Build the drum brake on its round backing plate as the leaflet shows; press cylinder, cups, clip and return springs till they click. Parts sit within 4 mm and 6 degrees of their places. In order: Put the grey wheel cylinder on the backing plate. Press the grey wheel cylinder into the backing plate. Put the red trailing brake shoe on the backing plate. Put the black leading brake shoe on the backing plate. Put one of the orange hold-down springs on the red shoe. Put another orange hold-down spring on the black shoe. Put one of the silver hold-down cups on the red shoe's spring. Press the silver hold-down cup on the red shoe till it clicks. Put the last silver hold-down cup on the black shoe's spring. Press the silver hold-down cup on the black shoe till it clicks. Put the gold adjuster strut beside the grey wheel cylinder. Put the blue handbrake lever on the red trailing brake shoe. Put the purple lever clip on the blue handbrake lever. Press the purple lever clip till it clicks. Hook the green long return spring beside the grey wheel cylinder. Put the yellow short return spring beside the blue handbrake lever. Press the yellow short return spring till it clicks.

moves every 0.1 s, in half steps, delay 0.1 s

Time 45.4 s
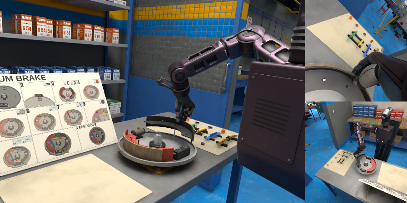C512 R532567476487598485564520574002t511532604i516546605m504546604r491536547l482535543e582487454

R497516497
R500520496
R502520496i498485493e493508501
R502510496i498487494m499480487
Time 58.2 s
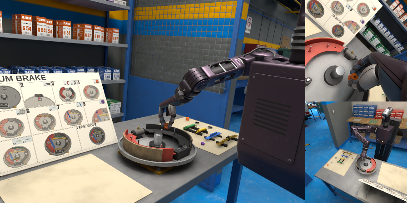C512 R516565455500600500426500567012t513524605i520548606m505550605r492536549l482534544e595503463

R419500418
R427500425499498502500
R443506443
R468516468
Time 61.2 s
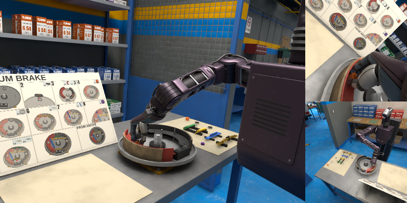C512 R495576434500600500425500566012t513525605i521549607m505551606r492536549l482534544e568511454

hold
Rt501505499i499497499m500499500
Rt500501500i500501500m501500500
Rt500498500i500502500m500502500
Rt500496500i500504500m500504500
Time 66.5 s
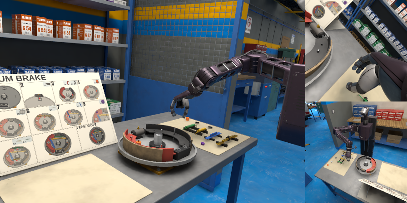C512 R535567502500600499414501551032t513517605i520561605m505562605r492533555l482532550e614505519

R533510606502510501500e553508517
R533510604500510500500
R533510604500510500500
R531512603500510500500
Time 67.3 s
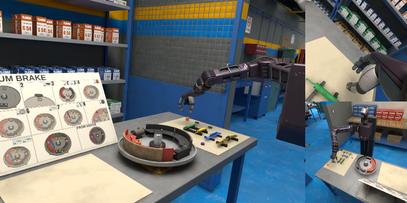C512 R549573546500600500422500562032t513517605i520561605m505562605r492533555l482532550e632510524

R531512603500508500500
R530512596500506500500
R525510581502506501500
R516516550
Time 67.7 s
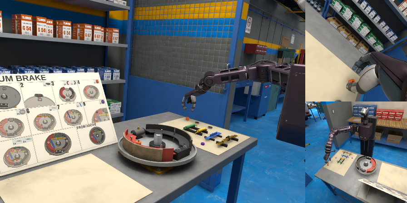C512 R555575567500600499425501566032t513517605i520561605m505562605r492533555l482532550e632515525

R506520522
R500514504
hold
hold
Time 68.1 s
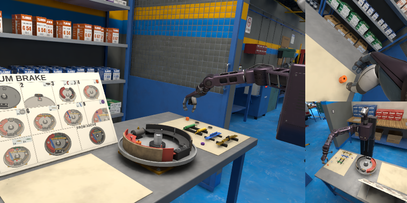C512 R557579574500600500426500567032t513517605i520561605m505562605r492533555l482532550e630519524

R502498496
hold
R497506497
R491520494
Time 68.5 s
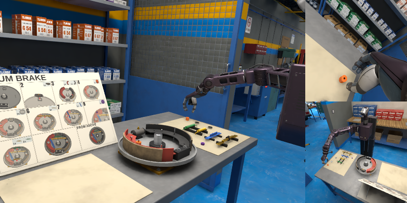C512 R557579574500600500426500567032t513517605i520561605m505562605r492533555l482532550e630519525

R491534494
R496544494
R500542496t500505500i500495500m500495500
R500532496e490516498
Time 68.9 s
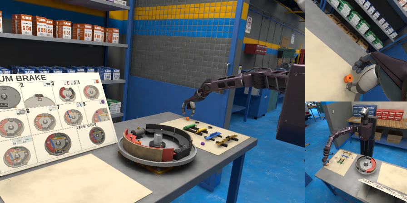C512 R556587574500600500426500567032t513517605i520561605m505562605r492533555l482532550e628522524

R499518497t500505500i500495500m500495500e493504497
R501508498t500505500i500495500m500495500
R501502498i500495500m500495500
Rt499504500i500495500m500495500
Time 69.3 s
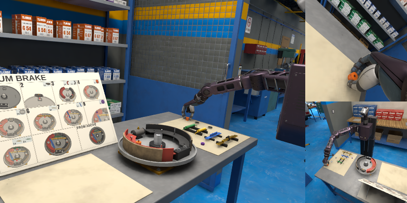C512 R556590574500600500426500567018t513524605i520554605m505555605r492533555l482532550e626524524

Rt499505500i500495500m500495500
Rt499500500i499500500m500495500
Rt501504499i499498499m500499499
Rt501509497i499496498m500497498r500501498l500500498
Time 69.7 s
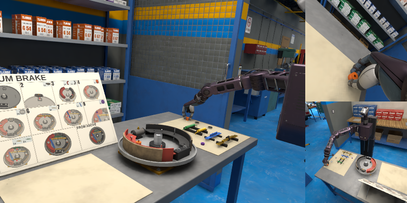C512 R556590574500600500426500567014t512524605i520552606m505551606r492533555l482532550e626524524

Rt501509497m500498498r500500497
Rt501508498i500496499m500497499
Rr500500498l500500498
R500496496r500500498
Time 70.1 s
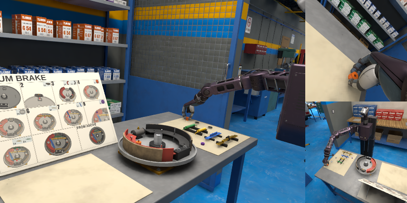C512 R556591574500600500426500567013t513526604i520551605m505552605r492533553l482533548e626524524

Ri499496499r500500498l501500498
hold
R500498496
Rt500507498m500496498r499501499l500501499
hold
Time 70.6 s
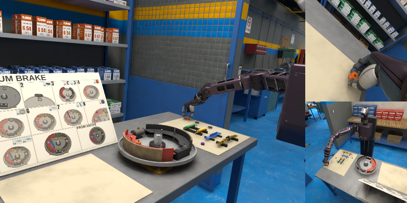C512 R556590574500600500426500567013t513526605i520551605m505552606r492533551l483533546e626524524

R501494498
R501480498
R500462494r500501499l500501499
R495444474
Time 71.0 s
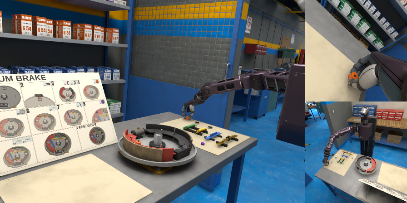C512 R556589574500600500426500567013t513526605i520551605m505551605r491534550l482534545e627523524

R489436452
R480448423500498500500t501508498
R475468401i499496499r500501499
R472480389e499464497
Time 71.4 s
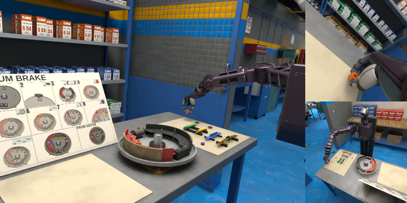C512 R554578565500600500426499567013t513526605i520551605m505551605r492535549l482534544e631515525

R470480388e491472496
R470482387e481476494
R472482389
R472482389
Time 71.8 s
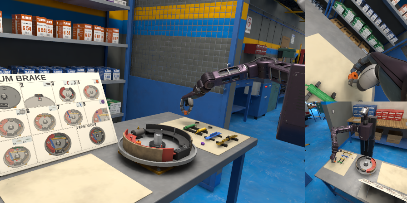C512 R548574543500600501426499567013t513526605i520551605m505551605r492536548l482534544e630509524

R470482387
R472482389
R471482391e447478481
R471482391
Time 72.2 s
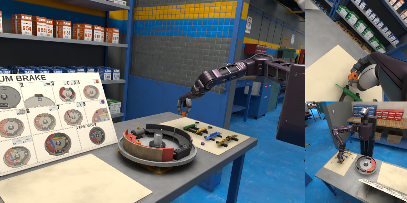C512 R542571521500600500426500567013t513526605i520551605m505551605r492536548l482534544e623507522

R472482389
R472482387e432482466
R472484389e426464453
R472486389e422450438
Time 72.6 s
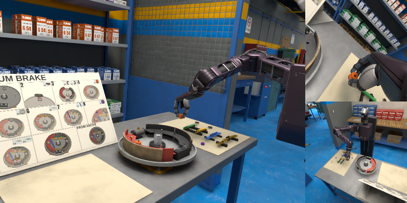C512 R536567499500600500426500567013t513526605i520551605m505551605r492536548l482534544e610502516

R473490392e426454433
R474494399e432474438
R479500414
R486510445
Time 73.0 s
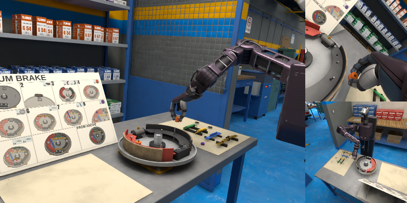C512 R530565478500600500426500567013t513526605i520551605m505551605r492536548l482534544e595494504

R494518472
R497516490
hold
hold
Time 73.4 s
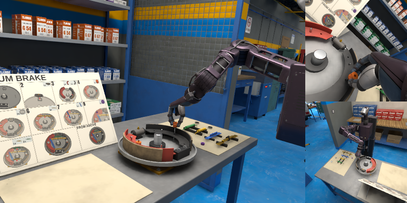C512 R528568470500600500426500567013t513526605i520551605m505551605r492536548l482534544e589496499

hold
R503502499
R502504501
R502506501
R500510500
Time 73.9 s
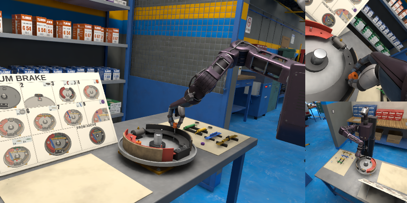C512 R528569470500600500426500567013t513526605i520551605m505551605r492536548l482534544e589497500

R501518498
R499524497
R501530498
R501528498
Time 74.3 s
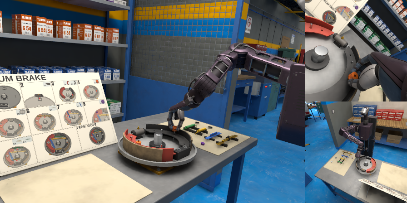C512 R528573471500600500426500567013t513526605i520551605m505551605r492536548l482534544e588499500

R502518496
hold
R501500498
hold
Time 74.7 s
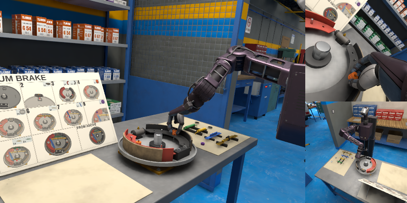C512 R528576470500600500426500567013t513526605i520551605m505551605r492536548l482534544e587502500

hold
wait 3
R500500500
hold
hold
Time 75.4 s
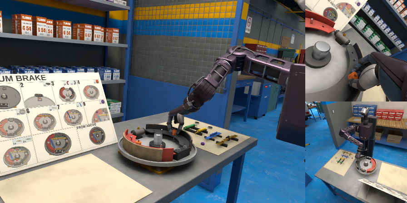C512 R528576471500600500426500567013t513526605i520551605m505551605r492536548l482534544e588502500

hold
Rt500504499i500498499m500498499
Rt500499500i500499500m500499500
Rt500498500i500502500m500502500
Rt500496500i500505500m500504500
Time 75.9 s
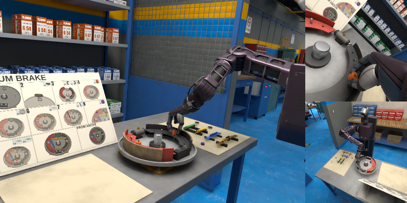C512 R528576471500600500426500567014t512525605i520551605m505551605r492536548l482534544e588502500

Rt500496500i500507500m500506500r500500501l500500501
Ri500505500
Rt500499500r500498503l501498503
Rr500498503
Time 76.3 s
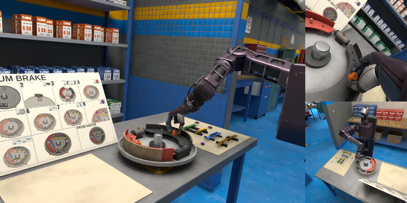C512 R528576471500600500426500567024t512521605i520558605m505557605r492536549l482534545e588502500

R499486497r500499502l500499503e502486496
R500464496r500500502e508470497
R509452515t500494500i500506500m500506500e525466512
R524454548r500500502l500500502e550468536
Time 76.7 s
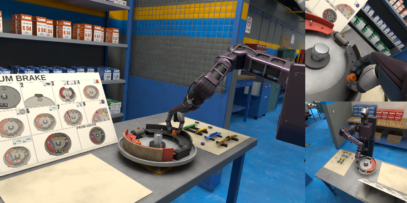C512 R528573471500600500426500567024t512521605i520558605m505558605r492534552l482533548e588499499

R535468579r500500502e570476552
R542486595e578490558
R544502600r500500501e578500553
R545510602
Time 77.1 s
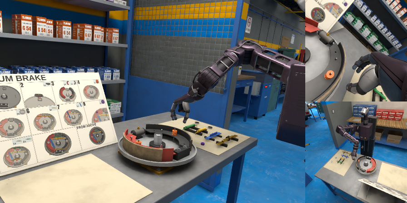C512 R534567484500600500425500567036t512515605i520564605m505564605r492534555l482533550e600495508

R544512600
R544514598
R544514598e576512531
R543514597e572512525
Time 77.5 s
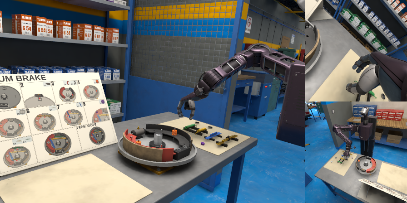C512 R543569506500600500425500567036t512515605i520564605m505564605r492534555l482533550e617497518

R542512599e576530526
R544514600
R546514600e570536518
R544514600e562536512
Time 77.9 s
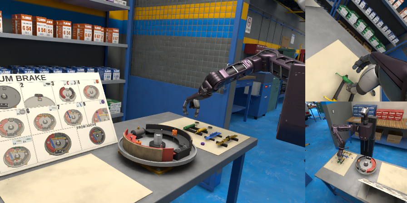C512 R552572526500600500425500567036t512515605i520564605m505564605r492534555l482533550e632502523

R544512600
R544514600
R542514595
R537512584
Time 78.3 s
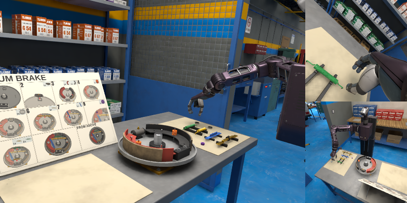C512 R561575547500600500426500567036t512515605i520564605m505564605r492534555l482533550e642508525

R527514561
R515520532
R506518511
R501510503
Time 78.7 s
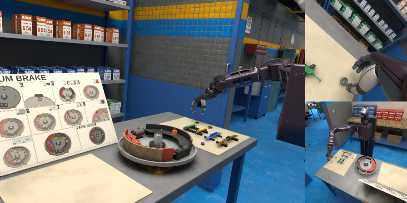C512 R567579560500600500426500567036t512515605i520564605m505564605r492534555l482533550e645512525

hold
hold
hold
hold
R500512496
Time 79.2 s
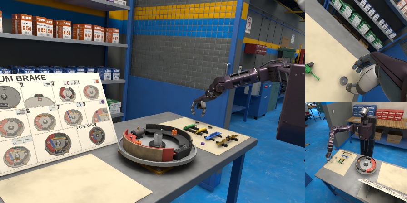C512 R567580561500600500426500567036t512515605i520564605m505564605r492534555l482533550e645512525

R500526496
R500540496
R499546497t500506500i500494500m500495500
R499540497
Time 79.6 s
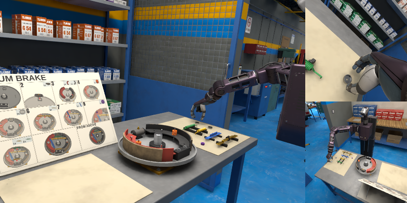C512 R567586561500600500426500567036t512515605i520564605m505564605r492534555l482533550e644515525

R499526497i500494500m500495500
R501512498t500505500i500494500m500495500
R502504496t500505500i500494500m500495500
Ri500494500m500495500
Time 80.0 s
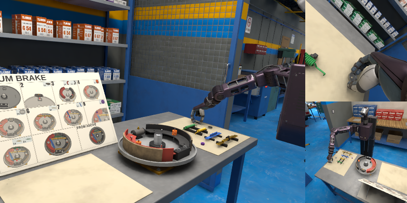C512 R567591561500600500426500567023t512521605i520556606m505557605r492534555l482533550e642518526

Rt500503500m500495500
Rt501504499i499498499m500499499
Rt501509498i499496499m500498499r500500499l501500499
Rt501510497m500498498r500500497l501500498
Ri499495499m500496499
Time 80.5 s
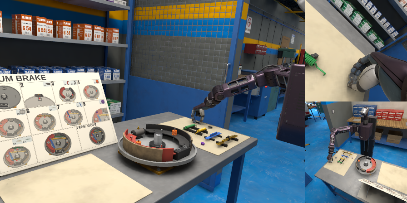C512 R567591561500600500426500567019t512522605i520553606m505554605r492534555l482533550e642518526

Rl500500498
R501490498t501509498r500500498l500500498
R501466498
R499432497
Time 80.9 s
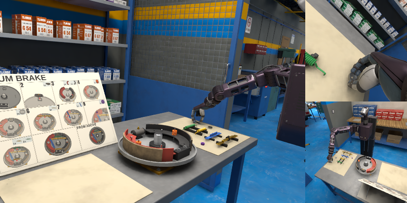C512 R567591561500600500426500567018t512523604i520553606m505554606r492534552l482533547e643518526

R499400497r500500498l500501498e517448496
R500386496e519448495
R499384497e520454493
R500414496e511464494
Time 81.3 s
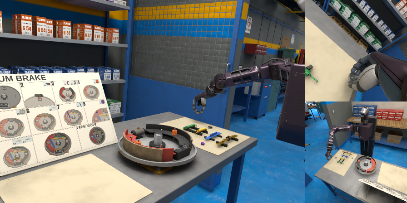C512 R567573561500600500426500567018t512523604i520553606m505554606r492534550l482534545e646509525

R501456498r500501499l500501499e503482497
hold
hold
R499498497
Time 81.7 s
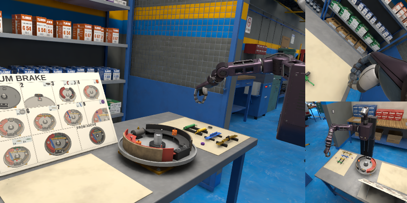C512 R567562561500600500426500567018t512523604i520553606m505554606r492535549l482535544e648505524

hold
hold
hold
R500498496
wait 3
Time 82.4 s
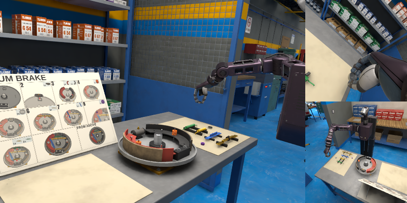C512 R567562560500600500426500567018t512523604i520553606m505554606r492535548l482535544e648505524

B500503499
B499512496
B497526491
B496539486
B496551482
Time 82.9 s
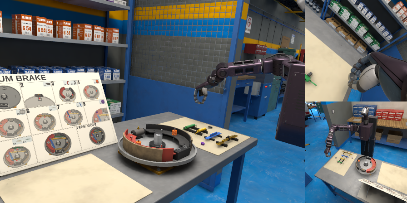C512 R567563558500600500426500568018t512523604i520553606m505554606r492535548l482535544e646505520

B495558479
B495563477
B495563477
B495561478
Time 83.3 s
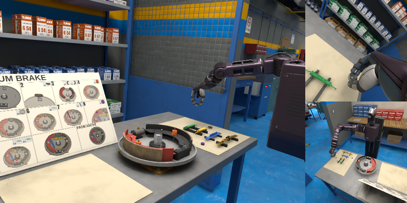C512 R560562542500600500430500572018t512523604i520553606m505554606r492535548l482535544e638505500

B495556480
R502500501 B496548482
B497537486
B498523491
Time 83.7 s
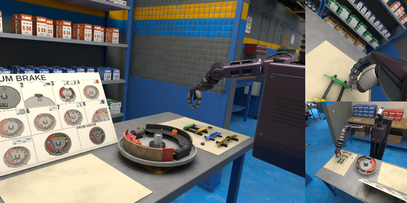C512 R554562527500600500435500576018t512523604i520553606m505554606r492535548l482535544e629505481

B499510497
hold
hold
hold
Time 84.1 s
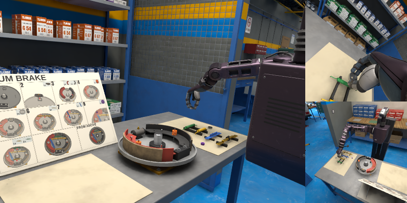C512 R552562524500600500436500577018t512523604i520553606m505554606r492535548l482535544e626505476

Rt500508498m500496498r500501500
hold
hold
hold
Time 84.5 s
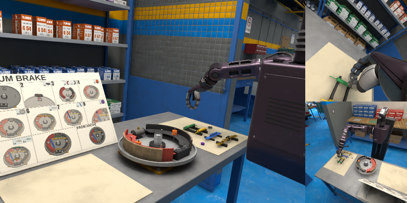C512 R552562524500600500436500577018t512523604i520553606m505554605r492535548l482535544e626505476

R490500483
R478500463
R462500439500498500500
R452500420500496500500
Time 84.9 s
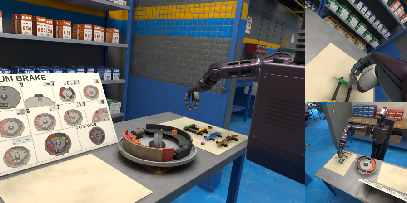C512 R550562521500600500436500577018t512523604i520553606m505554605r492536548l482535544e626505476

R444502408500496500500e469486502
R440504402500496500500e462484502
R438504402500496500500e454486503
R438504402500494500500e447490502
